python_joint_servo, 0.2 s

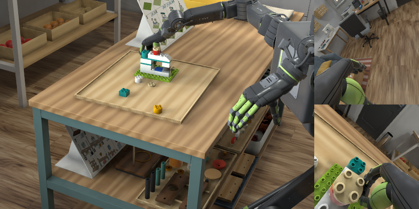R joints 105 91 -116 90 -112 47 -140, 441 -595 40, 2 3 -100, 87 -50 0, 26, tips 15 26 124, 24 67 125, 6 66 125, -10 42 56, -22 42 51. L joints 15 100 22 124 97 -85 37, 357 354 294, 0 0 -100, -100 0 0, 96, tips 15 12 123, 21 -106 124, 4 -106 125, -13 -107 122, -28 -104 102. Torso joints 320. Base. Camera 817 1325 912, -19 -85 -49, -98 19 4
right.servo_j([1.834, 1.591, -2.029, 1.572, -1.950, 0.819, -2.446])
right.gripper.move(0.026)
right.move_thumb(0.015, 0.026, 0.124)
right.move_index(0.024, 0.067, 0.125)
right.move_middle(0.006, 0.066, 0.125)
right.move_ring(-0.010, 0.042, 0.056)
right.move_little(-0.022, 0.042, 0.051)
left.servo_j([0.262, 1.742, 0.380, 2.164, 1.698, -1.475, 0.654])
left.gripper.move(0.096)
left.move_thumb(0.015, 0.012, 0.123)
left.move_index(0.021, -0.106, 0.124)
left.move_middle(0.004, -0.106, 0.125)
left.move_ring(-0.013, -0.107, 0.122)
left.move_little(-0.028, -0.104, 0.102)
torso.move(0.320)
base.move(0.000, 0.000, 0.000)

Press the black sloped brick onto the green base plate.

right.servo_j([1.826, 1.587, -2.035, 1.569, -1.954, 0.807, -2.438])
right.gripper.move(0.011)
right.move_thumb(0.018, 0.056, 0.113)
right.move_index(0.022, 0.053, 0.121)
right.move_middle(0.006, 0.052, 0.119)
right.move_little(-0.021, 0.041, 0.052)
